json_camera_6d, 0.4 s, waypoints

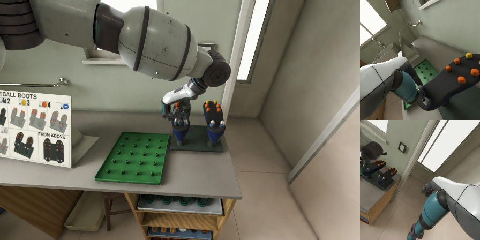R 449 -82 190, 0 81 59, 5 -59 81, 119, tips 21 -14 152, 30 130 154, 6 130 155. L -17 1 576, -2 80 59, 99 11 -11, 3, tips 21 -41 153, 24 -73 155, 8 -54 91. Base. Head 3 36. Camera 514, 0 -81 -59
{"right": {"position": [0.449, -0.082, 0.190], "rotation": [-0.999, -0.029, 0.044, 0.052, -0.588, 0.807], "gripper": 0.119, "thumb": [0.021, -0.014, 0.152], "index": [0.030, 0.130, 0.154], "middle": [0.006, 0.130, 0.155]}, "left": {"position": [-0.017, 0.001, 0.576], "rotation": [0.150, -0.584, 0.798, 0.988, 0.106, -0.108], "gripper": 0.003, "thumb": [0.021, -0.041, 0.153], "index": [0.024, -0.073, 0.155], "middle": [0.008, -0.054, 0.091]}, "base": [0.000, 0.000, 0.000], "head": [0.053, 0.628]}

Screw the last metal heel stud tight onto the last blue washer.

{"right": {"position": [0.449, -0.082, 0.190], "rotation": [-0.999, -0.031, 0.042, 0.053, -0.587, 0.808], "gripper": 0.119, "thumb": [0.021, -0.014, 0.152], "index": [0.030, 0.130, 0.154], "middle": [0.006, 0.130, 0.155]}, "left": {"position": [-0.018, 0.001, 0.577], "rotation": [0.640, -0.453, 0.621, 0.768, 0.395, -0.503], "gripper": 0.000, "thumb": [0.024, -0.061, 0.146], "index": [0.028, -0.052, 0.147], "middle": [0.008, -0.054, 0.085]}, "base": [0.000, 0.000, 0.001], "head": [0.057, 0.628]}
